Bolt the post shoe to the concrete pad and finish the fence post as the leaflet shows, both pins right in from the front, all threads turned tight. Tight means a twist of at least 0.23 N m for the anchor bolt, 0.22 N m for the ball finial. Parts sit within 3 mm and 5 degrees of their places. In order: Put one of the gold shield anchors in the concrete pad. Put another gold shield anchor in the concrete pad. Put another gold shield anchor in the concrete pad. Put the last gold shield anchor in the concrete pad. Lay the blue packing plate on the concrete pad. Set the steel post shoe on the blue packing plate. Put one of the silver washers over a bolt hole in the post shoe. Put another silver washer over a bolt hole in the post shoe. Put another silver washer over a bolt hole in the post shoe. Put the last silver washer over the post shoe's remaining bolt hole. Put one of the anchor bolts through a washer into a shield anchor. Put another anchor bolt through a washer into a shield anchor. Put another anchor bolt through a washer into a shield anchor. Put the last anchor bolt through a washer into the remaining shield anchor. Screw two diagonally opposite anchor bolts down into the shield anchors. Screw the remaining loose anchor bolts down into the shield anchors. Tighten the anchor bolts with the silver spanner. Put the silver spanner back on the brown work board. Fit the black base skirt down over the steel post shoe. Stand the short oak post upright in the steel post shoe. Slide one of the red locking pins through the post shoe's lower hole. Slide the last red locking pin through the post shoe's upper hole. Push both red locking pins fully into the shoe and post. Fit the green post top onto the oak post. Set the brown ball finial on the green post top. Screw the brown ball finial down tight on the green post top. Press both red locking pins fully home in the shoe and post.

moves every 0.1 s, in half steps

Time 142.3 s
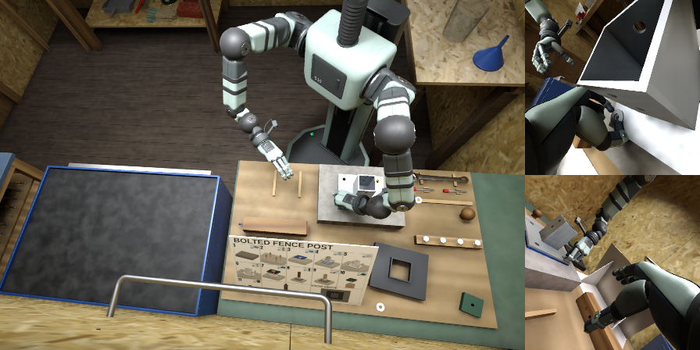C566 R495741357534578448544438435081t513490603i518589604m503590605r489590602e465665428 L548763331499600500580500440012t515478591i515445592m505462554r491464548e562658341

hold
hold
L502504501
L502508501t499499499i500504498
L500506503i500501500
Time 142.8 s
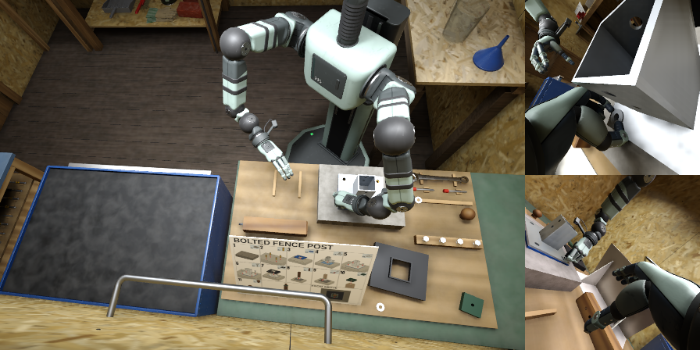C566 R495741357534578448544438435081t513490603i518589604m503590605r489590602e465665428 L548764331499600500580500440012t514478591i515445591m505462554r491464548e562658340

Lt500501500i500499500
hold
Lt500502500i500498500
hold
Lt500504500i500496500
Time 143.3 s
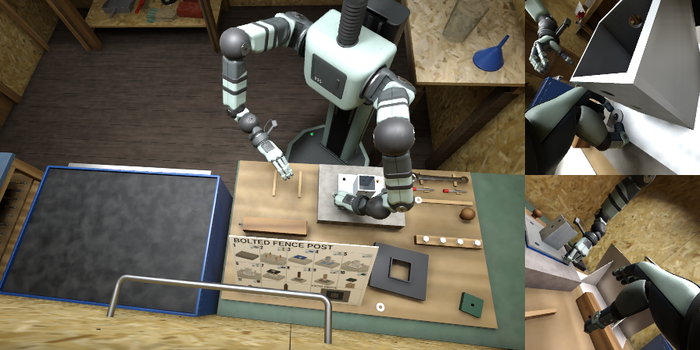C566 R495741357534578448544438435081t513490603i518589604m503590605r489590602e465665428 L548765331499600500580500440015t514480591i515443591m505462554r491464548e562659340

Lt499506500i499492500m500501502r500501502
Lt499504500i498491500m500501505r500501504
Lm500500505r500501505
Li499496500m500500505r500501504
